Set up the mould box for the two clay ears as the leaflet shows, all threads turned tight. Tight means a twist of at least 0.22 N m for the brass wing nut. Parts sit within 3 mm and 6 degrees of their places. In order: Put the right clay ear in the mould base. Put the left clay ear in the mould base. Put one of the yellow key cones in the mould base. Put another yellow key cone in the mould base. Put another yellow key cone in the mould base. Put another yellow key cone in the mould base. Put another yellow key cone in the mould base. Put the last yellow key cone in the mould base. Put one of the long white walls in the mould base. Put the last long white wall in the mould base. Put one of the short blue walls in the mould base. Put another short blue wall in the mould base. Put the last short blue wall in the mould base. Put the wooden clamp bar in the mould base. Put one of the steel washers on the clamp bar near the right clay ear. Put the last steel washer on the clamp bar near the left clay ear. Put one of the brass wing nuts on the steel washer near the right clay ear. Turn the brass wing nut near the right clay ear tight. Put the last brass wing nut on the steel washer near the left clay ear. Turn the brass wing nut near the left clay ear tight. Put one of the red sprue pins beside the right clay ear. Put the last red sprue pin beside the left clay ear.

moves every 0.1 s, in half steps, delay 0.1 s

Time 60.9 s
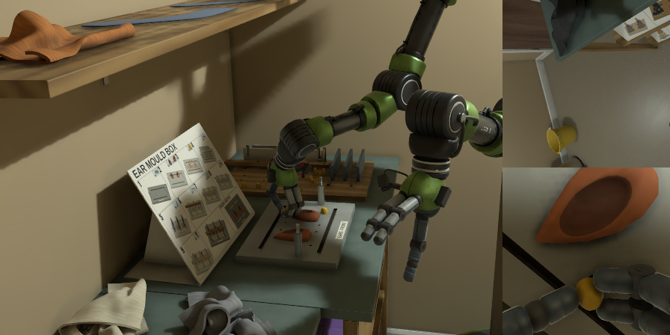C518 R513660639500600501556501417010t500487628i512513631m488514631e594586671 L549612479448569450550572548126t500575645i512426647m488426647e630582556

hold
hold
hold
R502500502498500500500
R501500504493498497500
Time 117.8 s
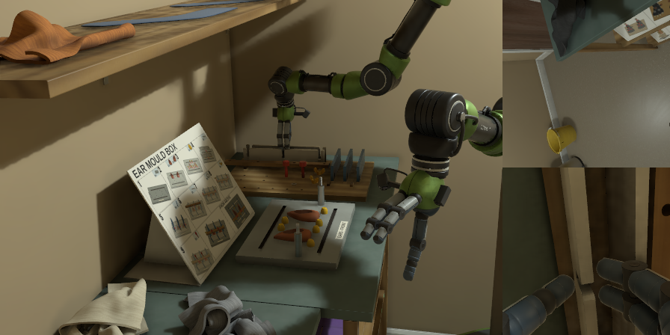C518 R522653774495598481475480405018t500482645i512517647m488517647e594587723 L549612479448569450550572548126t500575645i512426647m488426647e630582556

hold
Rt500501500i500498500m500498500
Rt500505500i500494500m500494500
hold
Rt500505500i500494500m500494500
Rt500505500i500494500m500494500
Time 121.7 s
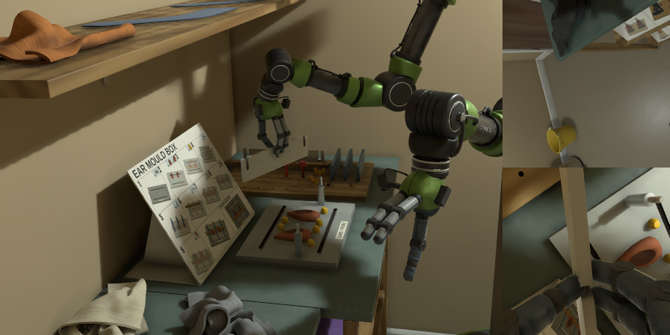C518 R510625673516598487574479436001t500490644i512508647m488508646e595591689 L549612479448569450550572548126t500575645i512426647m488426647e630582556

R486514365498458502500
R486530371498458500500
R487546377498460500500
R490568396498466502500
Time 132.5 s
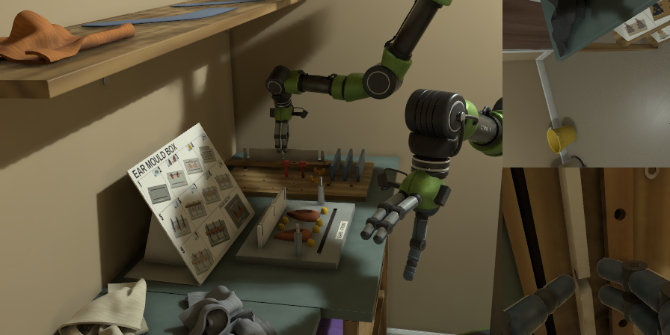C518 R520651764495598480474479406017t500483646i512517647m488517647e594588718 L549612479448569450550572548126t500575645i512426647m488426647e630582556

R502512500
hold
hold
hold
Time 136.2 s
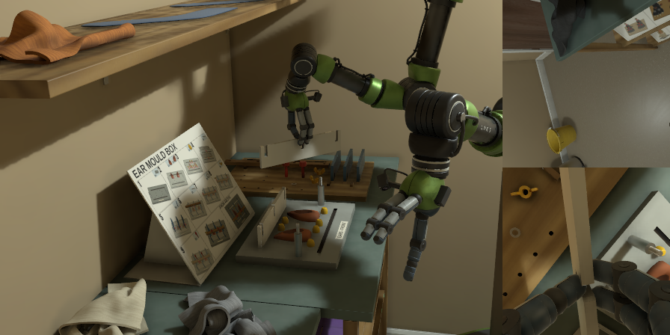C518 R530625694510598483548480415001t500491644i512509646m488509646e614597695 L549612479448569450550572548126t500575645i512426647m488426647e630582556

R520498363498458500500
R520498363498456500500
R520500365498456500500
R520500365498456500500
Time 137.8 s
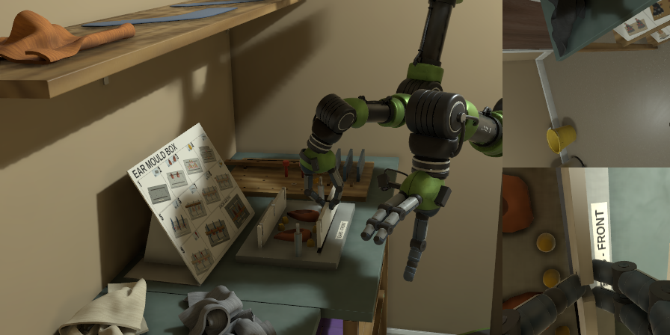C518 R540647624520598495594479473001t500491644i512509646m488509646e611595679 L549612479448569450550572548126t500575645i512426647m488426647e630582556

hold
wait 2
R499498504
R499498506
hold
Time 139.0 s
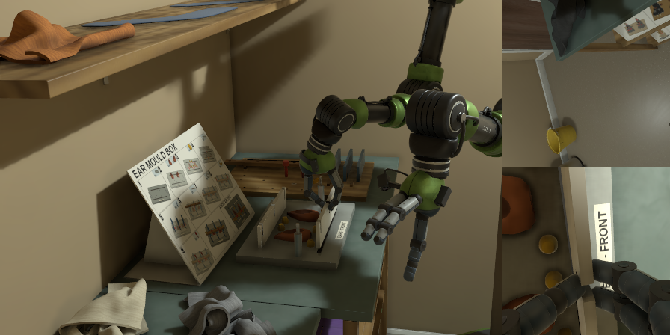C518 R540648624520598495594480473001t500491644i512509646m488509646e611595679 L549612479448569450550572548126t500575645i512426647m488426647e630582556

R502508502
R502510502
R502510502
R500508500
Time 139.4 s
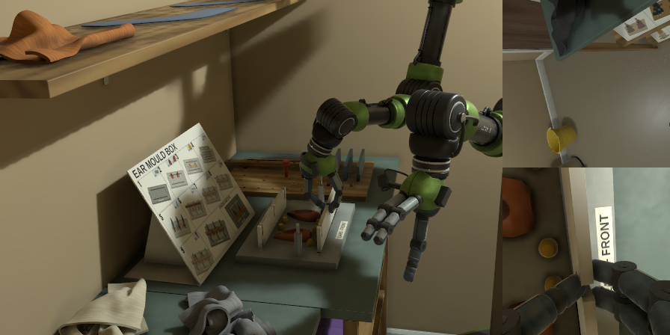C518 R540649624520598499594480473001t500491644i512509646m488509646e611594678 L549612479448569450550572548126t500575645i512426647m488426647e630582556

R500506498
R500504498
R500504500498500502500
R500506502496500501500
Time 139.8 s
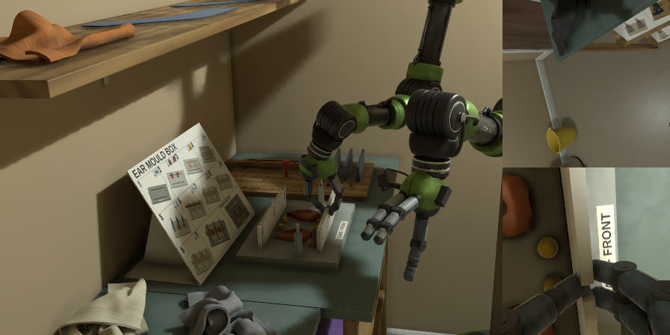C518 R540651624520598499594480473001t500491644i512509646m488509646e610594677 L549612479448569450550572548126t500575645i512426647m488426647e630582556

R502506502
R502506502496500501500
R501504504
R501502504
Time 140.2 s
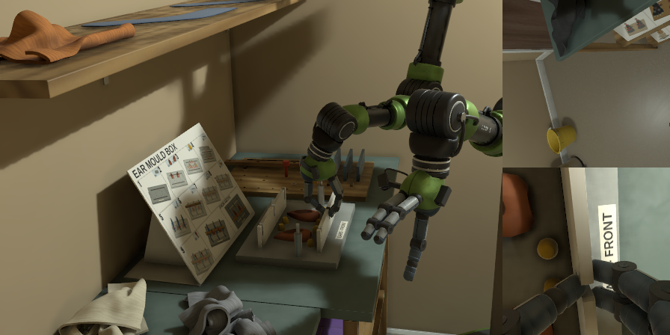C518 R540652624519598497594480474001t500491644i512509646m488509646e611595678 L549612479448569450550572548126t500575645i512426647m488426647e630582556

hold
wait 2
R502498502t500523488i500478488
hold
hold
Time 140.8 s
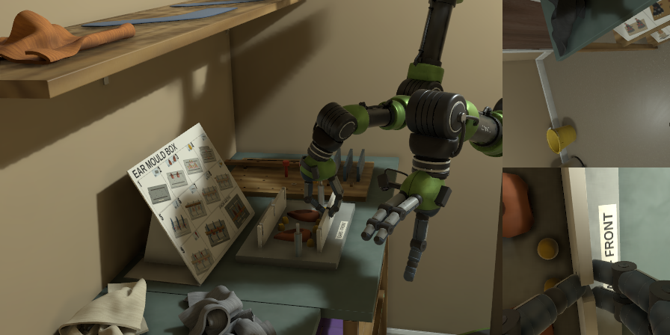C518 R540652624519598496595481474001t500491645i512509646m488509646e611595679 L549612479448569450550572548126t500575645i512426647m488426647e630582556

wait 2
Rt500512495i500489495m500490496
Rt500501500i500499500m500499500
Rt500499500i500501500m500501500
Rt500498500i500502500m500502500
Rt500497499i500503499m500503499
Rt500495500i500505500m500505500
Rt500494500m500505500
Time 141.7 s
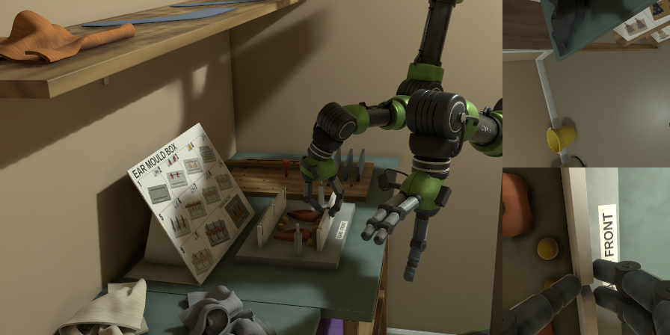C518 R540652624519598496595481474008t500487645i512512646m488512646e611595679 L549612479448569450550572548126t500575645i512426647m488426647e630582556

hold
Rt500498500
hold
R502492502
R502480502
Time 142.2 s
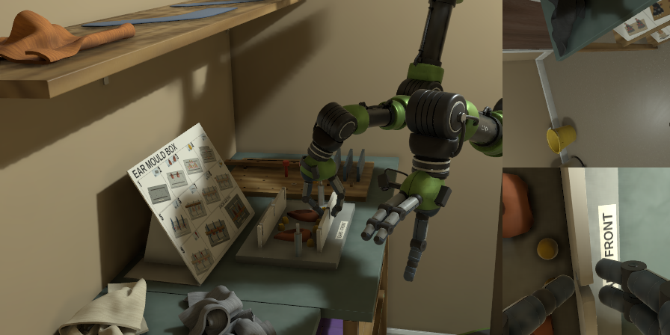C518 R540652624519598496595481474017t500482645i512516647m488517646e611595679 L549612479448569450550572548126t500575645i512426647m488426647e630582556

R505458505
R514438513
R528436524
R549454540
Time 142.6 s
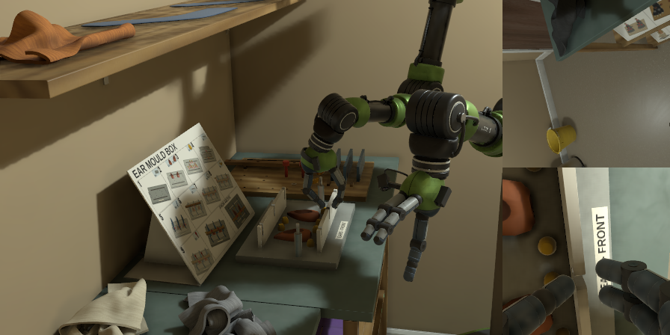C518 R541645625519598496595481474017t500482645i512516647m488517646e612595679 L549612479448569450550572548126t500575645i512426647m488426647e630582556

R554484545
R546506537
R528516524
R514512513
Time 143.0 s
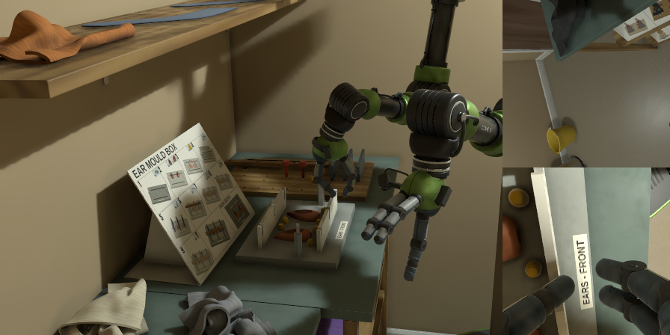C518 R549642631519598496595481474017t500482645i512516647m488517646e619597685 L549612479448569450550572548126t500575645i512426647m488426647e630582556

hold
hold
hold
hold
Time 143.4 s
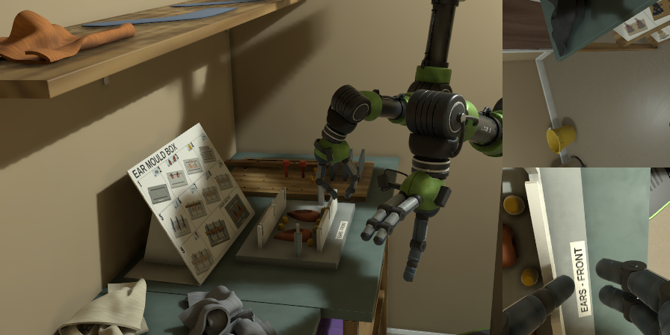C518 R550643632519598496595481474017t500482645i512516647m488517646e620598686 L549612479448569450550572548126t500575645i512426647m488426647e630582556

R502498502
R502490502e496490497 L502488502e498490500
R502476502e496476497 L502474502e498474500
R502456500e496458497 L502454502e498458498
R502440502e496448497 L502438502e496446497
R502434502e496444497 L502432502e496442497
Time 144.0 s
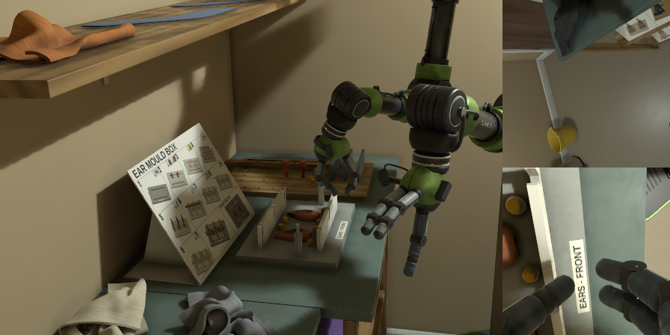C518 R550640632519598496594480474017t500482645i512516647m488517646e620595686 L549609479448569450550572548126t500575645i512426647m488426647e630579556

R502436502e496444497 L502434502e496442497
R502442502e496444497 L502440502e496444497
R502444502e496446497 L502442502e498444500
R502446502e496446497 L502444502e498444500
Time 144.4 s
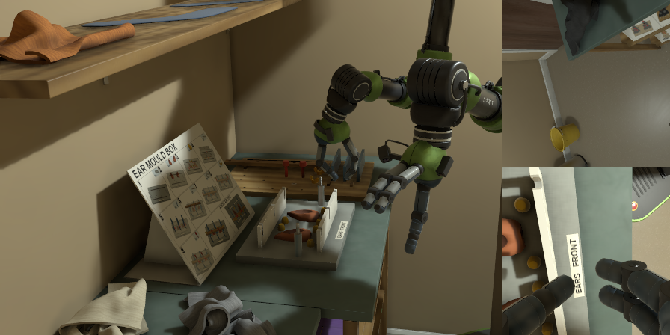C518 R550630632519598496595481474017t500482645i512516647m488517646e620586686 L549598479448569450550572548126t500575645i512426647m488426647e630570556

R502450502e498446498 L502450502e500446500
R502462502e498450500 L501462504e500450502
hold
hold
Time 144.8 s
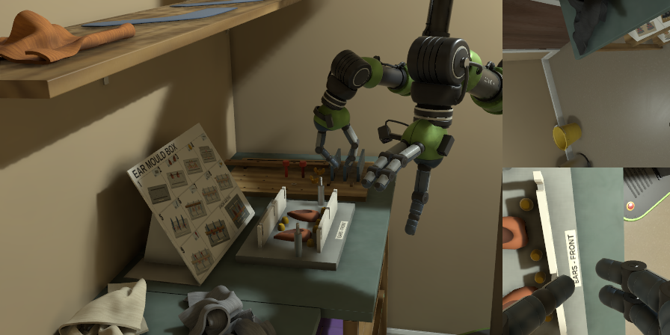C518 R550621632519598496595481474017t500482645i512516647m488517646e620577686 L549590479448569450550572548126t500575645i512426647m488426647e630561556

hold
hold
R500498502
B503504500
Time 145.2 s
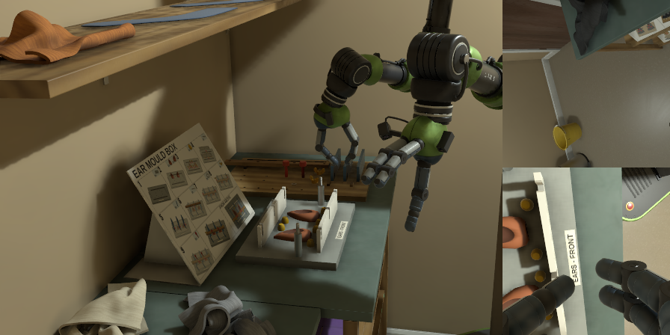C518 R550621632519598496594480474017t500482645i512516647m488517646e620575686 L549589479448569450550572548126t500575645i512426647m488426647e630560556

B508512500
B516523500
B523533500
B529541500
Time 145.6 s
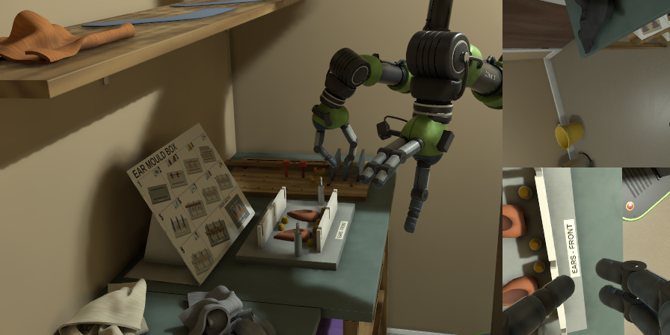C518 R548620626519598496595480474017t500482645i512516647m488517646e618575681 L547588473448569450550573547126t500575645i512426647m488426647e628560551

B533547500
B536552500
B537554500
B537554500
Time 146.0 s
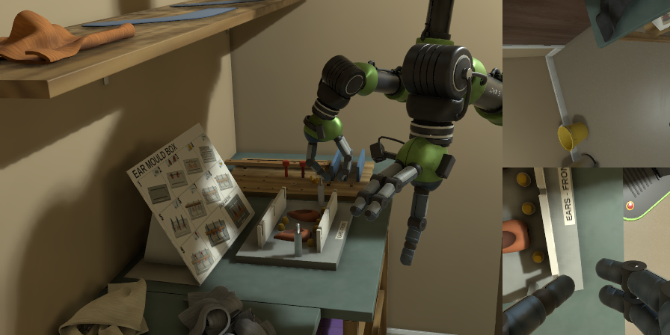C518 R541621603519598496594480474017t500482645i512516647m488517646e612575658 L540589450448569450550572548126t500575645i512426647m488426647e622559528

B535551500
L503496505 B532547500
B528541500
B523533500
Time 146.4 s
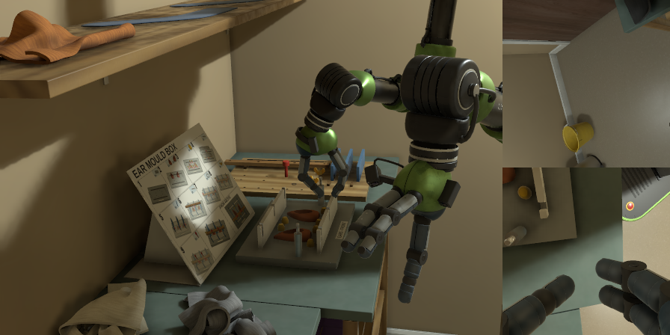C518 R535621578519598496595481474017t500482645i512516647m488517646e605575633 L534589425448569450550572548126t500575645i512426647m488426647e615560503

B517524500
B510514500
hold
hold
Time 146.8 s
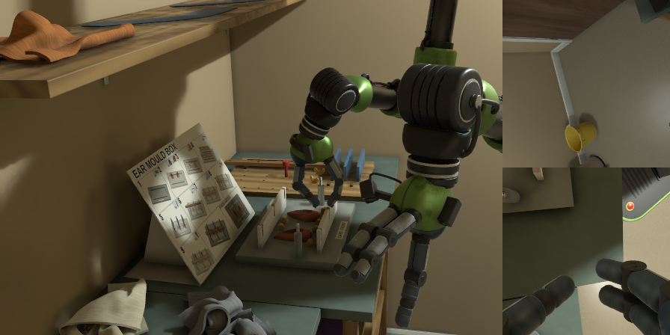C518 R531621564519598497594481474017t500482645i512516647m488517646e602575620 L530590411448569450550572548126t500575645i512426647m488426647e611560490

hold
hold
hold
hold
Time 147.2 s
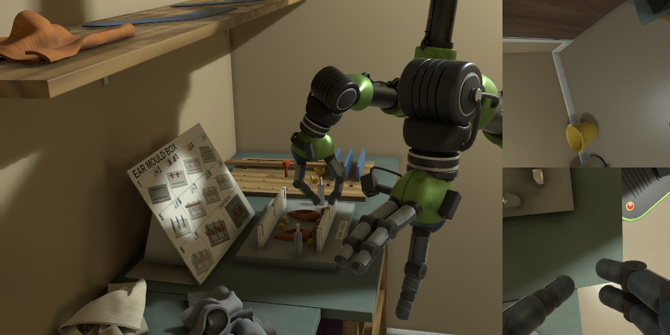C518 R531620566519598496595481474017t500482645i512516647m488517646e602575620 L530589413448569450550573548126t500575645i512426647m488426647e611560490

hold
hold
hold
R507498526500510500500
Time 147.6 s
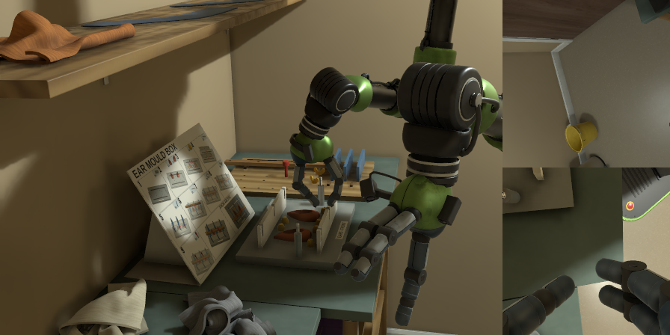C518 R531621565519598496595481474017t500482645i512516647m488517646e601575620 L530589412448569450550572548126t500575645i512426647m488426647e611560489

R513498547500524500500
R523500580500540500500
R533500604500554500500
R537500623500564500500
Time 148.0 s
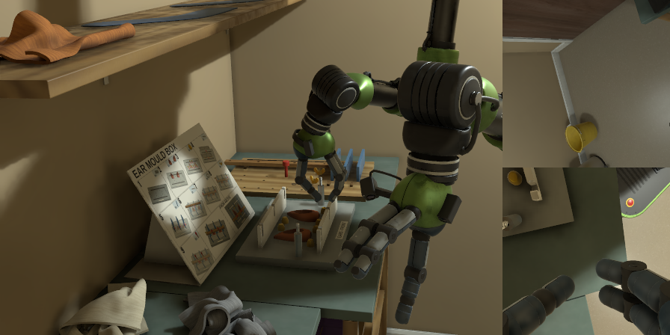C518 R533621573518598493590481460017t500482645i512516647m488517646e604576623 L530589412448569450550572548126t500575645i512426647m488426647e611560490

R540498632500568500500
R541498636500570500500
R543500637500570500500
R543500637502572500500
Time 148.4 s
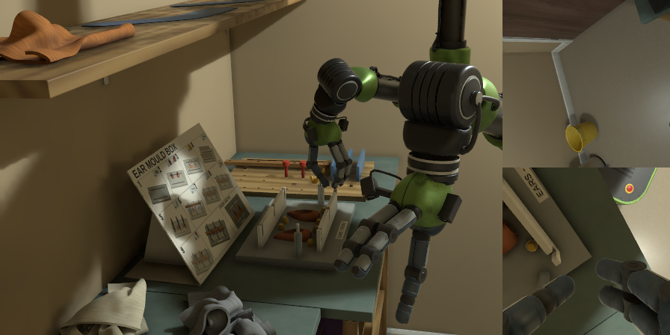C518 R539620595514598486568480429017t500482645i512516647m488517646e616576632 L530589412448569450550572548126t500575645i512426647m488426647e611560489

R543500637502572500500
R543500637502572500500
R543500637502570500500
R543500637502570500500
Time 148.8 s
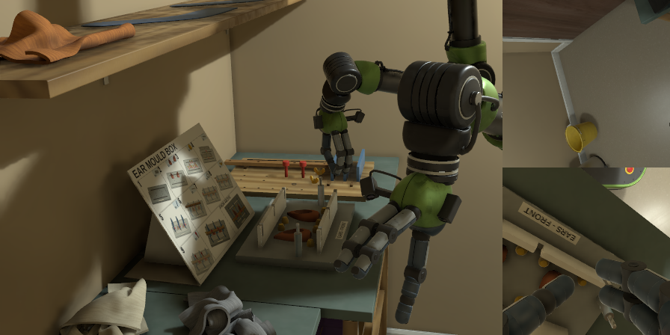C518 R546621617507598481534480408017t500482645i512516647m488517646e628575636 L530589412448569450550572548126t500575645i512426647m488426647e611560489

R543500637502570500500
R543500635502572498500
R541500634502572498500
R541500634502572498500
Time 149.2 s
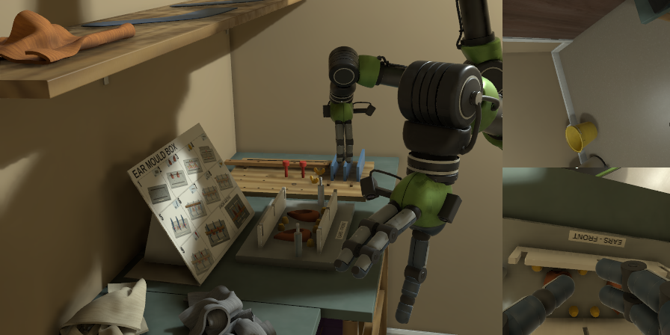C518 R553620639499598480495480402017t500482645i512516647m488517646e637574631 L530589412448569450550572548126t500575645i512426647m488426647e611560489

R541500636502572500500
R543500637502570500500
R543500637502570500500
R543500637504570501500
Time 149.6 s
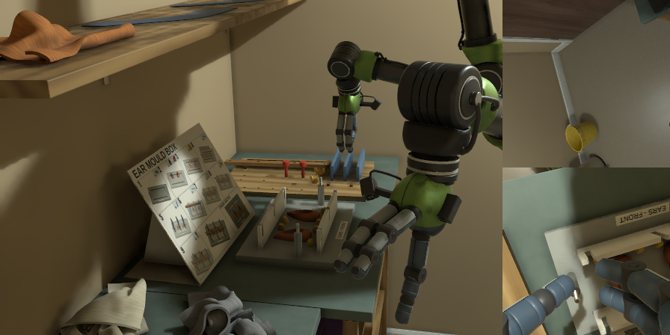C518 R558620658492598481460480410017t500482645i512516647m488517646e636574623 L530589412448569450550572548126t500575645i512426647m488426647e611559489

R541500636506572503500
R541500636507572503500
R541500636507572505500
R541500634507570505500
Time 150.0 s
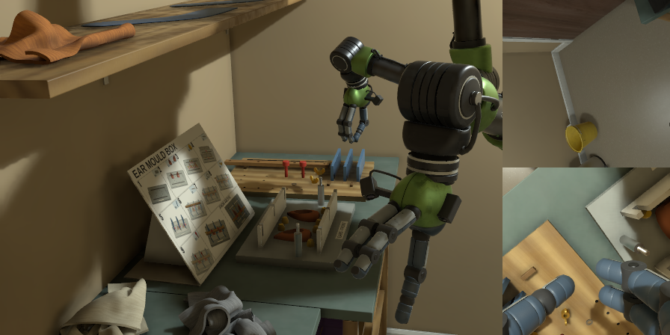C518 R565620683483598489425480437017t500482645i512516647m488517646e626575621 L530589412448569450550572548126t500575645i512426647m488426647e611559489

R541500634507570505500
R541504634506570503500
R541508636504572503500
R541520634502570502500
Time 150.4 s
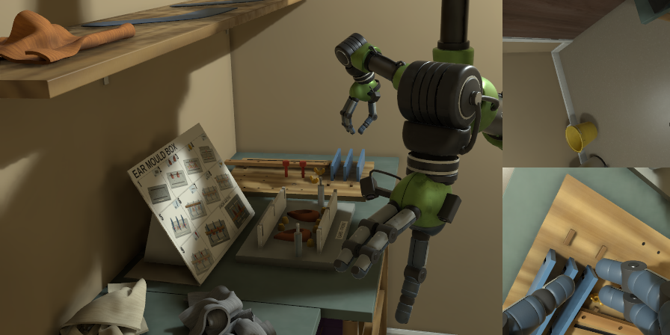C518 R571621702478597499408479466017t500482645i512516647m488517646e617576628 L530589412448569450550572548126t500575645i512426647m488426647e611559489

R540534630502568502500
R536558619500562500500
R533578604500554500500
R524600578500542500500
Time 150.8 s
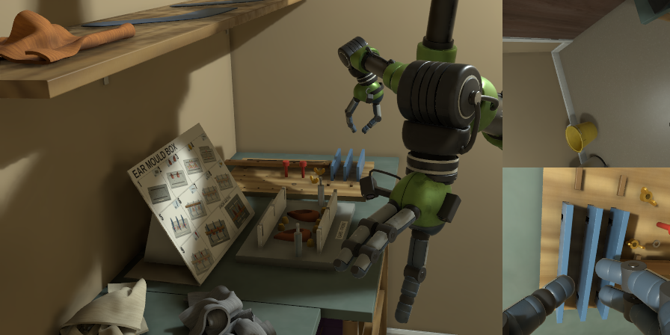C518 R578628726478597508403477508017t500482645i512516647m488517646e609576643 L530589413448569450550572548126t500575645i512426647m488426647e611559489

R518608552498530500500
R511596529493516497500
R506570513489508496500
R503538505489502496500
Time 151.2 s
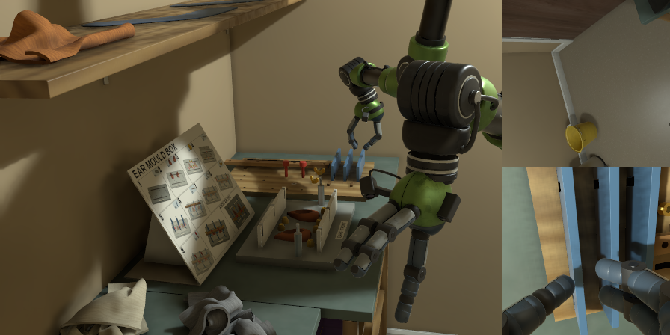C518 R581644735480598509405479524017t500482645i512516647m488517646e606573654 L530589413448569450550572548126t500575645i512426647m488426647e611559489

hold
R502504500498500500500
hold
hold
hold
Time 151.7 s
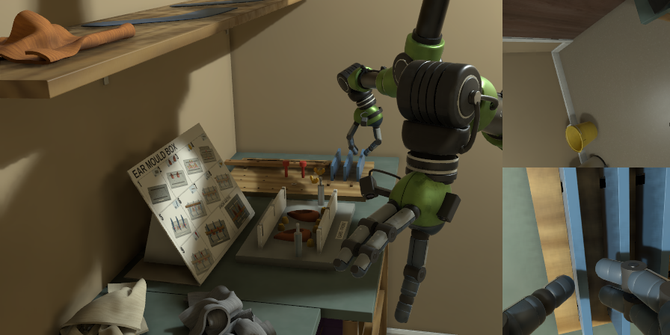C518 R581648736482598505405481526017t500482645i512516647m488517646e604572658 L530589413448569450550572548126t500575645i512426647m488426647e611559489

hold
R502500498
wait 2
R500502498
R501506496
R501510494
R501512496
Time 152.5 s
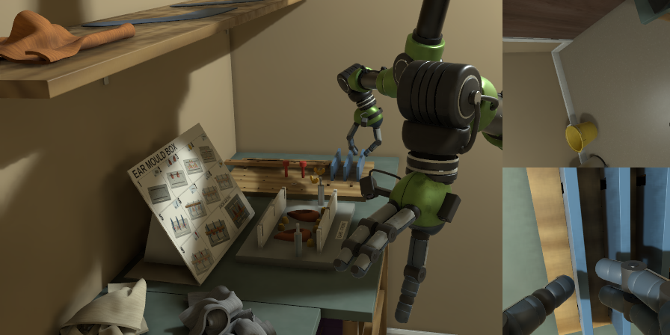C518 R581648735482598506405481526017t500482645i512516647m488517646e604572658 L530589413448569450550572548126t500575645i512426647m488426647e611559489

R500512498
R502512500498500500500
R502512500
R502512500
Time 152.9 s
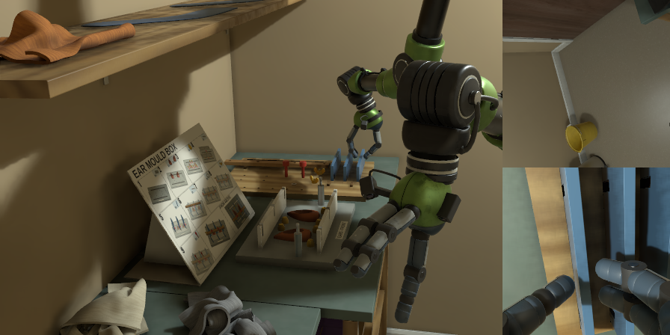C518 R580651735482598505405481526017t500482645i512516647m488517646e604572658 L530589413448569450550572548126t500575645i512426647m488426647e611559489

R502512498
R502512498
R502512500
R502512500
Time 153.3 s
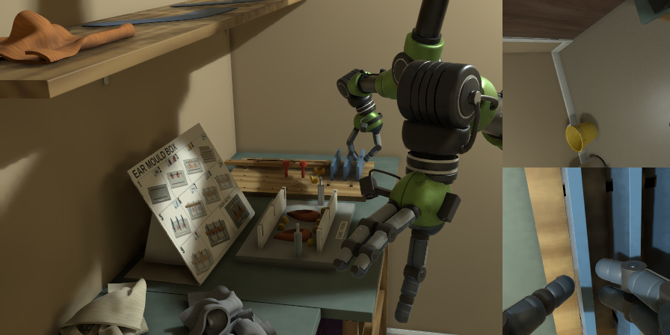C518 R581652735482598505405481526017t500482645i512516647m488517646e604572659 L530589413448569450550572548126t500575645i512426647m488426647e611559489

R502512500
R502512500
R502510500
hold
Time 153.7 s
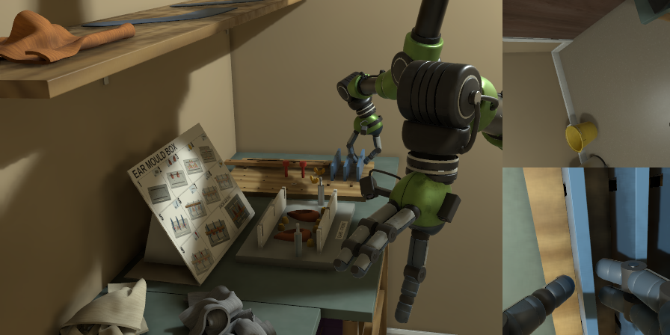C518 R581655735482598505405481526017t500482645i512516647m488517646e603571660 L530589413448569450550572548126t500575645i512426647m488426647e611559489

hold
R502500500
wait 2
Rt500504500i500495500m500496500
hold
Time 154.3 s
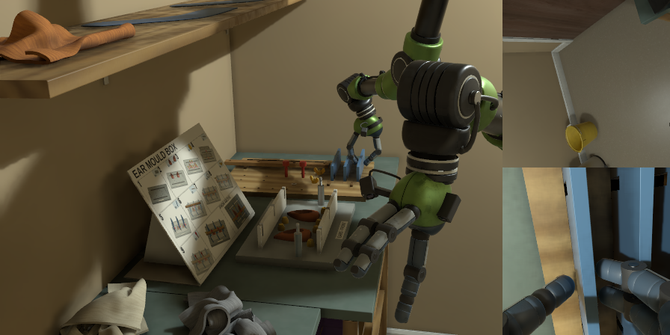C518 R581656735482598505405481526017t500482645i512516647m488517646e603571660 L530589413448569450550572548126t500575645i512426647m488426647e611559489

Ri500495500
Rt500504501i500495500m500496501
Rt500504501i500495500m500496501
Rt500499500i500499500m500495500
